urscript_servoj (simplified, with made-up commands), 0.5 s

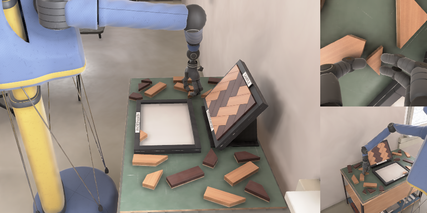R joints 85 11 -122 78 -57 1 -124, 798 0 36, 0 0 -100, 22 -98 0, 30, tips 0 -28 159, 15 25 160, -15 25 160. Torso joints 845. Base. Camera 19 -1576 1094, 28 78 -55, 94 -34 0
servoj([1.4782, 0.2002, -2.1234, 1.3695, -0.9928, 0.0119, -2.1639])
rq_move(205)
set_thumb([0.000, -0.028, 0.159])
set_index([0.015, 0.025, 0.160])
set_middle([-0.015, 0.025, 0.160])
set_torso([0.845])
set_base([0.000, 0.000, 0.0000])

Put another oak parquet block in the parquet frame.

servoj([1.5131, 0.2184, -2.1023, 1.4176, -1.0232, 0.0172, -2.1263])
rq_move(230)
set_thumb([0.000, -0.016, 0.153])
set_index([0.015, 0.015, 0.157])
set_middle([-0.015, 0.016, 0.157])
set_base([0.000, 0.000, -0.0002])
